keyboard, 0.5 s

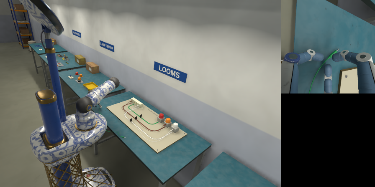R -398 993 1579, 9 84 53, 93 -27 27, 23, tips 0 -20 133, 16 9 132, -17 10 132. Base. Camera 1022, 3 46 89, 100 -6 0

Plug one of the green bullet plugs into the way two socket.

> d4 f4 w5 x1
